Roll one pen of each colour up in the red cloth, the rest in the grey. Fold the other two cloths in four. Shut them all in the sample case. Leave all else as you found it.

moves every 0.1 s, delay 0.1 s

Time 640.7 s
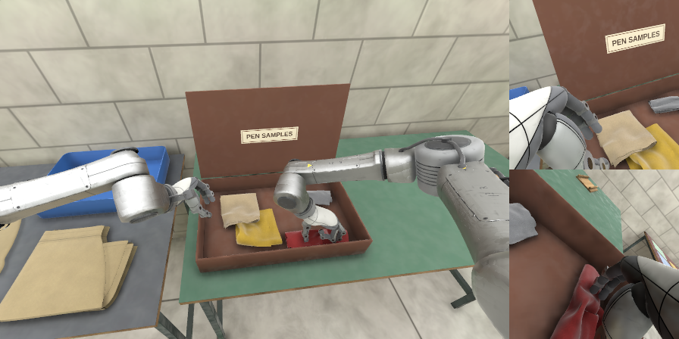C543 R551665349504599484600496503071t512507634i525594635m506594635r489544572e594577337 L466631351543590506515500401035t514475634i525424635m507424635r489456572e367579287

R500502499e495493504
hold
hold
hold
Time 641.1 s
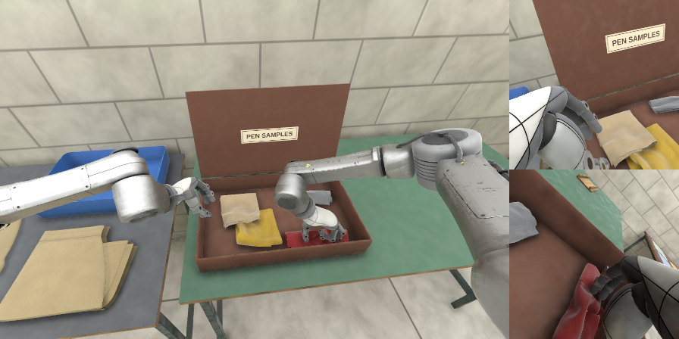C543 R551666349504599484600496503071t511507634i525594635m506594635r489544572e592574339 L466631351543590506515500401035t514475634i525424635m507424635r489456572e368579287

Ri500501500
hold
R500501500
R500500502
R500500504
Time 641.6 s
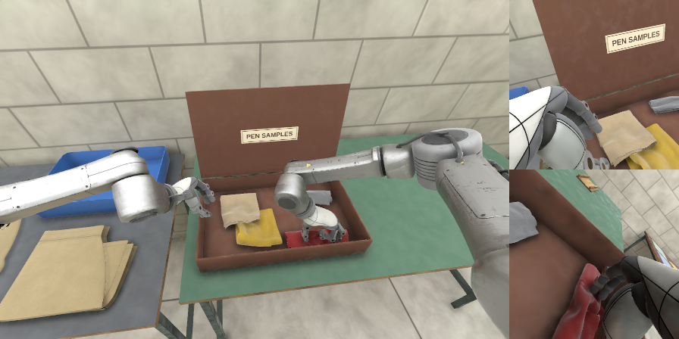C543 R551666349504599484600496503071t511507634i525595635m506594635r489544572e592574339 L466631351543590506515500401035t514475634i525424635m507424635r489456572e368579287

R500501506
R499501507
R499501507
R499501507
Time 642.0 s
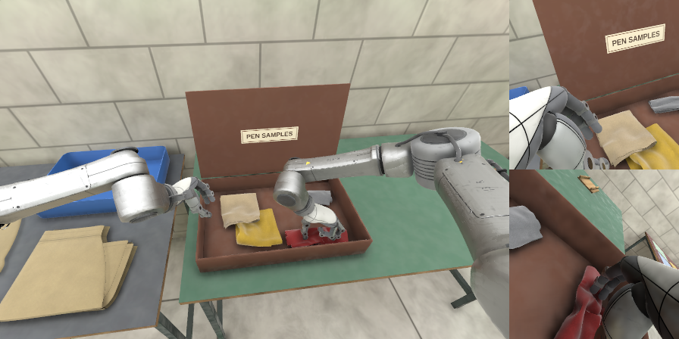C543 R550666351504599484600496503071t511507634i525595635m506594635r489544572e591574339 L466631351543590506515500401035t514475634i525424635m507424635r489456572e367579287

R500501507
R500500507
R500500508
R499501507
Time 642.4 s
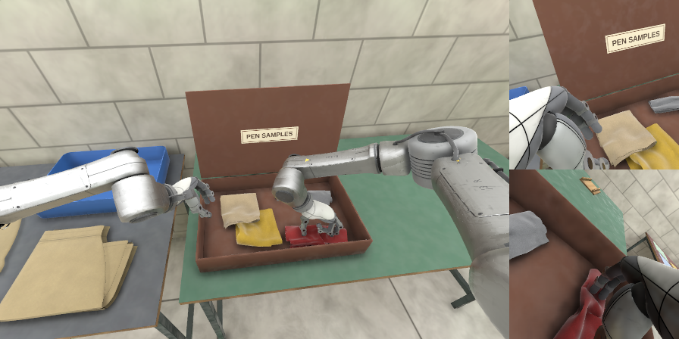C543 R550666355504599484600496503072t511507634i525595635m506594635r489544572e590573340 L466631351543590506515500401035t514475634i525424635m507424635r489456572e367579287

R499501506
R500501504t500501500
R500501501
hold
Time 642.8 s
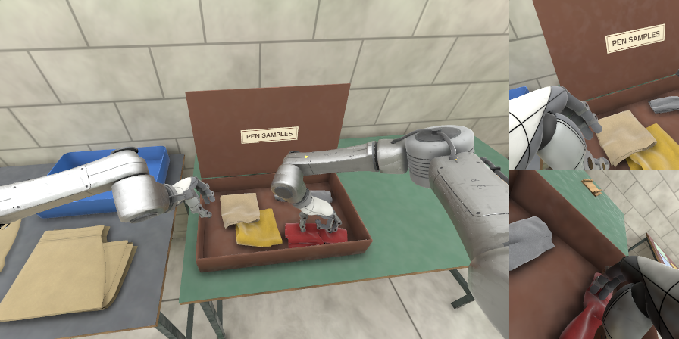C543 R550666358504599484600496503071t511507634i525595635m506594635r489544572e589573340 L466631351543590506515500401035t514475634i525424635m507424635r489456572e368579287

hold
R500501499
R500502499
R500503499
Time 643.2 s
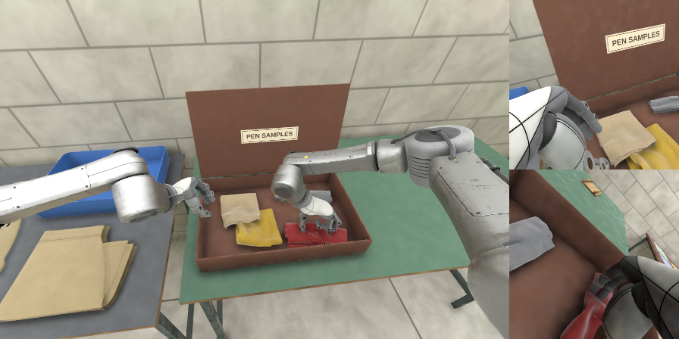C543 R550666358504599484600496503071t512507634i525595635m506594635r489544572e589573340 L466631351543590506515500401035t514475634i525424635m507424635r489456572e367579287

hold
hold
R501499499
R501494498
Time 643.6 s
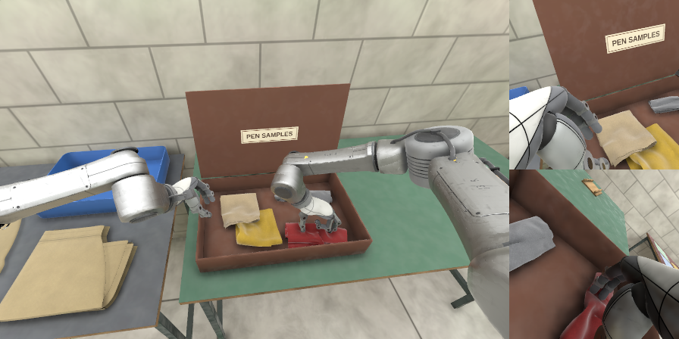C543 R550666358504599484600496503071t512508634i525595635m506594635r489544572e589573340 L466631351543590506515500401035t514475634i525424635m507424635r489456572e367579287

R500490497503502500500t500499500
R500487494506503501500
R502490491507505501500
R502495489507507500500
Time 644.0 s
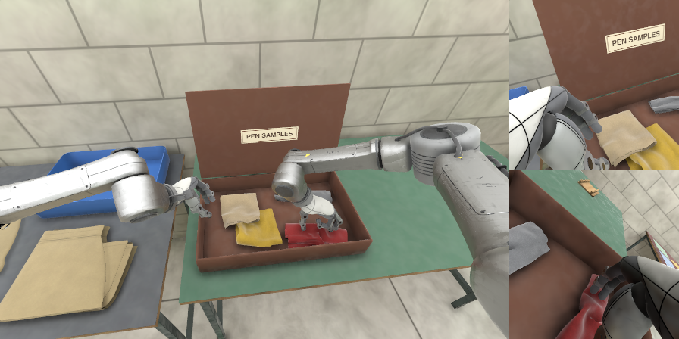C543 R550662357503599488600497500071t511507634i525595635m506594635r489544572e591571340 L466631351544590506515500401035t514475634i525424635m507424635r489456572e368579287

R502503489505507500500
R501509491503505500500
R500511495
R500511498
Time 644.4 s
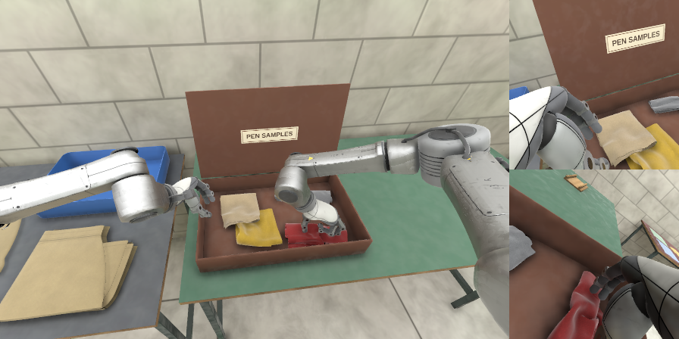C543 R550662353502600496600498491071t511507634i525595635m506594635r489544572e594572339 L466631351543590506515500401035t514475634i525424635m507424635r489456572e367579287

R501508499
R501506499
hold
R500502499
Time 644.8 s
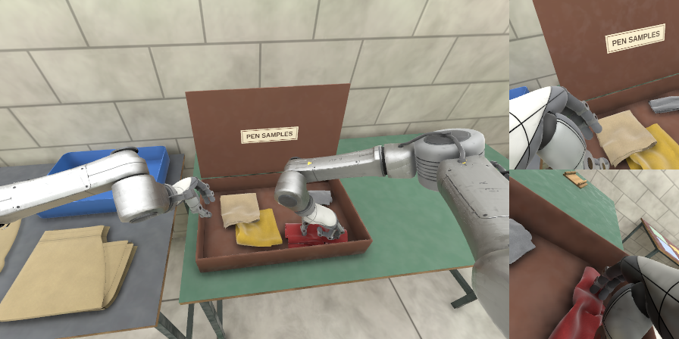C543 R550666353502600496600498491071t511507634i525595635m506594635r489544572e593574338 L466631351543590506515500401035t514475634i525424635m507424635r489456572e367579287

hold
hold
Ri500499500
Rt500501500
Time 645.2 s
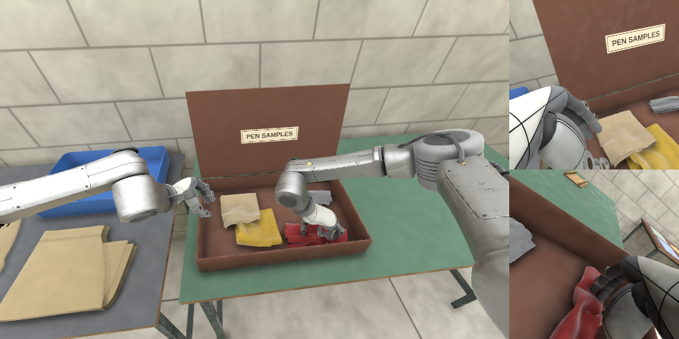C543 R550666353502600496600498491072t511507634i525595635m506594635r489544572e593574338 L466631351543590506515500401035t514475634i525424635m507424635r489456572e367579287

hold
Ri501500500
hold
R500501501
R500501503
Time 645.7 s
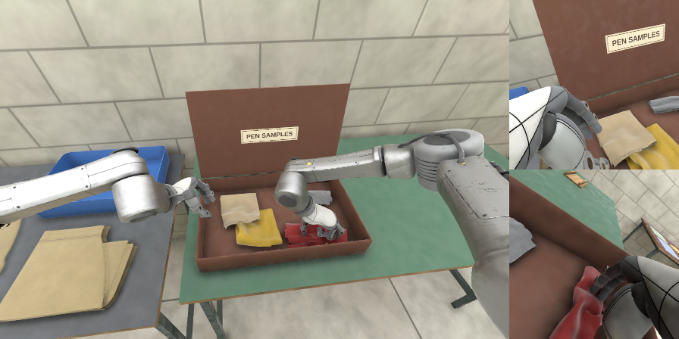C543 R550666353502600496600498491071t511507634i526595635m506594635r489544572e593574338 L466631351543590506515500401035t514475634i525424635m507424635r489456572e368579287

R499501505500499500500
R499501506i500499500
R499501507500498500500
R499501507
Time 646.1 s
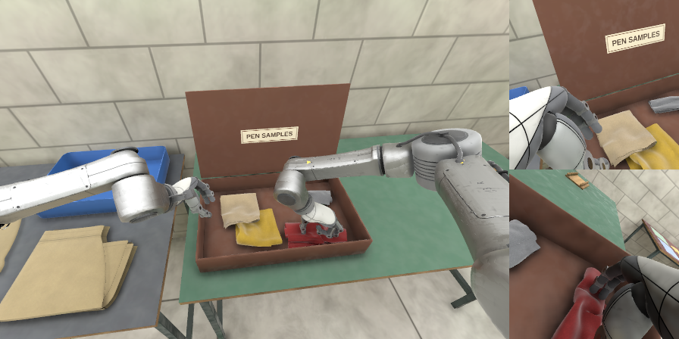C543 R550666355502600496600498492071t512507634i526595635m506594635r489544572e592574339 L466631351543590506515500401035t514475634i525424635m507424635r489456572e367579287

R499501507501498500500i499500500
R499501507501498500500
R500501507500498500500t500499500
R500501506
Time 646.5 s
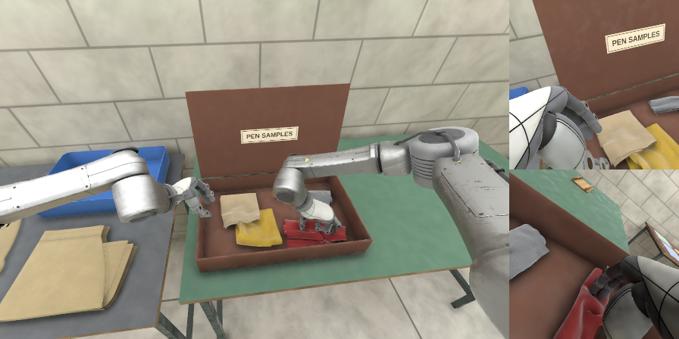C543 R549666358502600496600498495071t512507634i525594635m506594635r489544572e591573339 L466631351543590506515500401035t514475634i525424635m507424635r489456572e367579287

R500501505500499500500
R499501505
R499501504501499500500
R500500503
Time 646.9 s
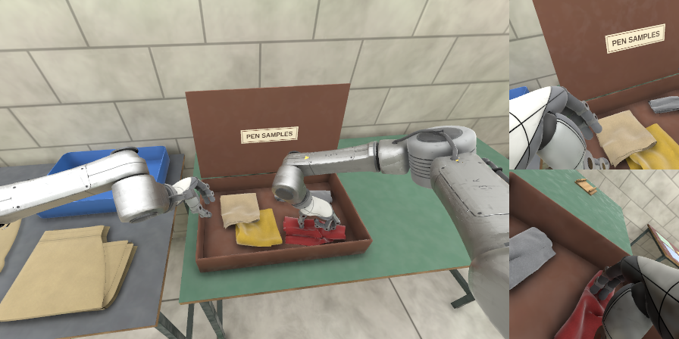C543 R549666361502600496600498496071t511507634i525594635m506594635r489544572e590573340 L466631351543590506515500401035t514475634i525424635m507424635r489456572e367579287

Rm501500501
R500501500500500500500
hold
Rt500501500
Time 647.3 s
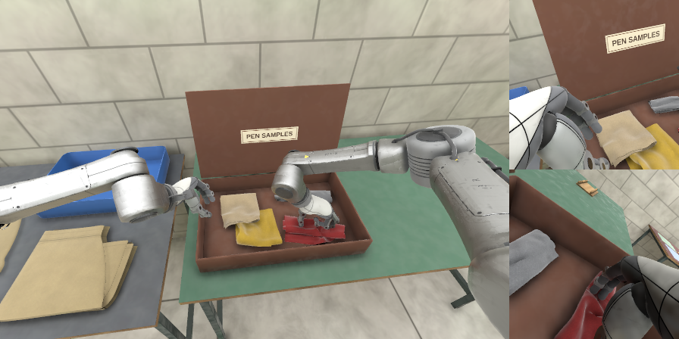C543 R549666362502600496600498497072t511507634i525594635m507595636r489544572e589573340 L466631351543590506515500401035t514475634i525424635m507424635r489456572e367579287

hold
Rm500500499
R500500499t500502500i500498500m500498499
R500497499t500504500
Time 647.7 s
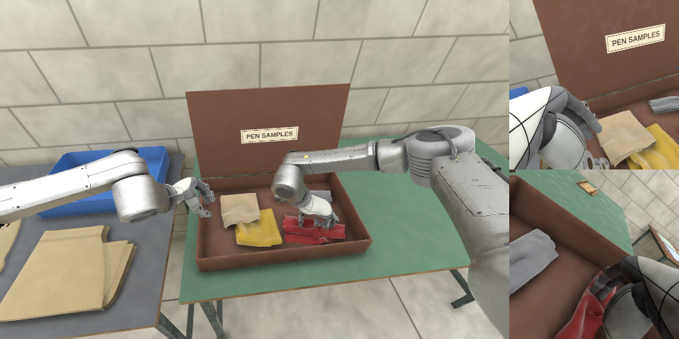C543 R549666362502600496600498497071t511507634i525594635m507595636r489544572e589573340 L466631351543590506515500401035t514475634i525424635m507424635r489456572e367579287

R501493499t500510500i500495500m500495500r500500498
R501488499t501517499i500492500m500492500r500500497
R500485499500499500500t501515499i500492500m500492500r500500497
R500485499501492501500t499494500i500502500m500502500r500500502
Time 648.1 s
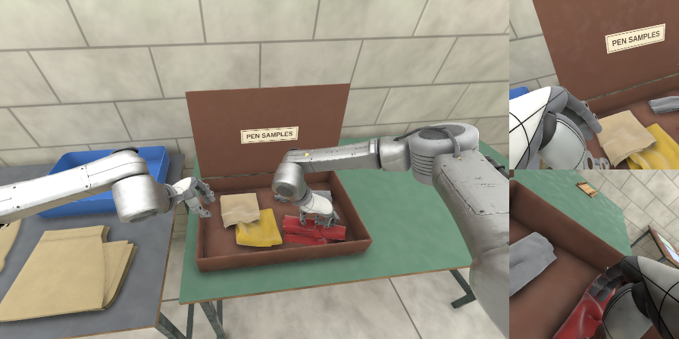C543 R549663362502600496600498497056t513517634i525589635m507589635r490544570e590571340 L466631351543590506515500401035t514475634i525424635m507424635r489456572e367579287

R500487499502485501500
R500490499502487501500r500500502
hold
hold
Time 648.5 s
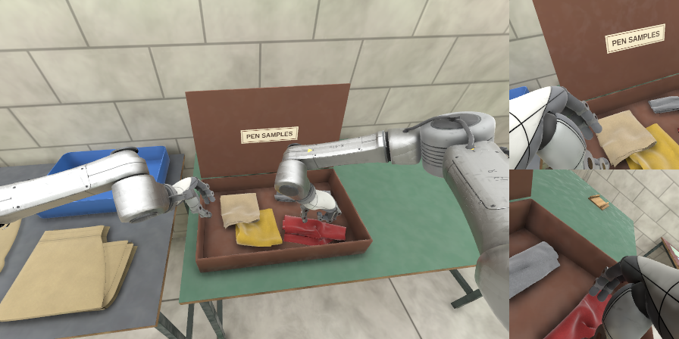C543 R549657362501600499599499512062t512512634i525591635m507591635r489544571e593566340 L466631351544590506515500401035t514475634i525424635m507424635r489456572e367579287

hold
hold
hold
R500499498500492500500
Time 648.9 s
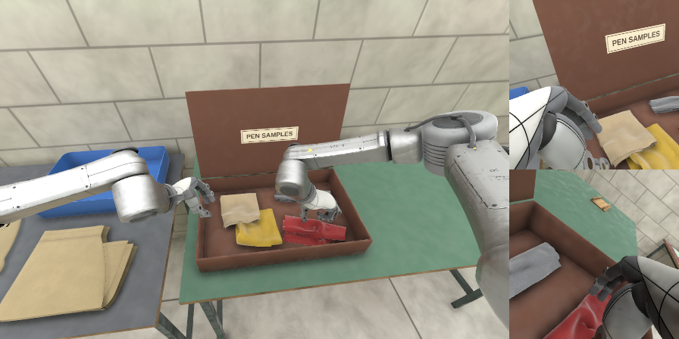C543 R549657362501600499599499513064t512511634i525591635m507591635r490543571e593565340 L466631351543590506515500401035t514475634i525424635m507424635r489456572e367579287

R500498498500485500500
R500498499501482500500
R501498498500482500500
R500498498500482501500
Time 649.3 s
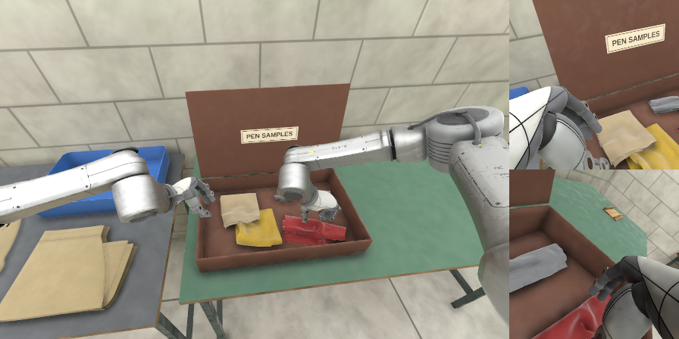C543 R549657362501600499595499530064t512511634i525591635m507591635r490543571e594563340 L466631351543590506515500401035t514475634i525424635m507424635r489456572e367579287

R500498498500482501500
R500498498500482500500
R500498498500482500500
R500498498500482500500
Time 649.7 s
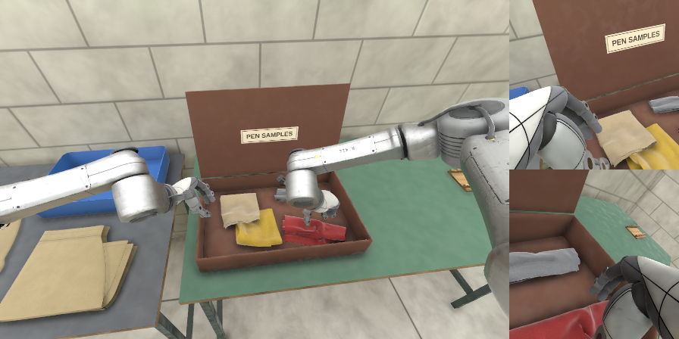C543 R549656361501600499584500554064t512511634i525591635m507591635r490543571e597559339 L466631351543590506515500401035t514475634i525424635m507424635r489456572e367579287

R500498498501482500500
R500498498501482500500
R501498498500482501500
R500498498500482501500
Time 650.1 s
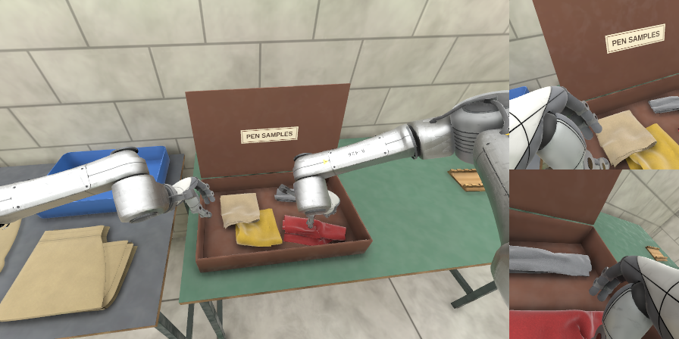C543 R549655361501600500567499575064t512511634i525591635m507591635r490543571e601555338 L466631351544590506515500401035t514475634i525424635m507424635r489456572e367579287

R501498498500482500500
R500498498500482500500
R500498499500482500500
R500498498500482501500
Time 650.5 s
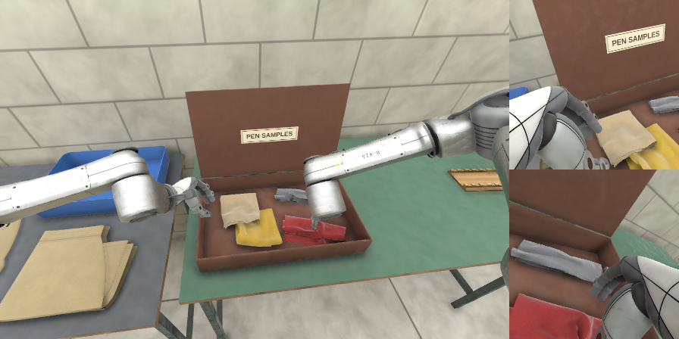C543 R549654361501600500544500590064t512511634i525591635m507591635r490543571e605551335 L466631351544590506515500401035t514475634i525424635m507424635r489456572e367579287

R500498498500482501500
R500498498500482501500
R500498498500484501500
R500498499501490500500
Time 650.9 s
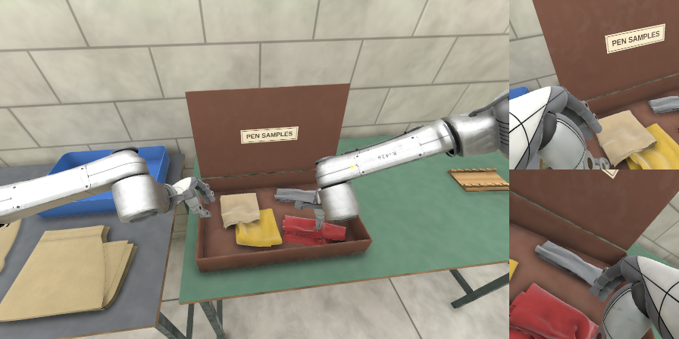C543 R549653360500600500519500598064t512511634i525591635m507591635r490543571e610547332 L466631351544590506515500401035t514475634i525424635m507424635r489456572e367579287

hold
R501501499500499500500
hold
hold
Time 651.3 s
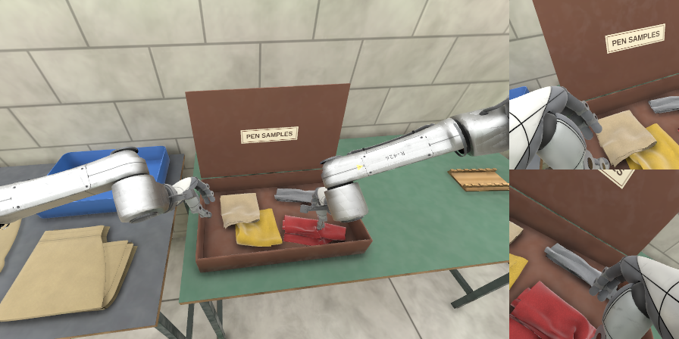C543 R549652360500600500509500600064t512511634i525591635m507591635r490543571e612545331 L466631351543590506515500401035t514475634i525424635m507424635r489456572e367579287

R500500499
Rt499497501i499503501m499495499
Rt499491501i497508501m498478489
Rt498486500i495515500m499463470
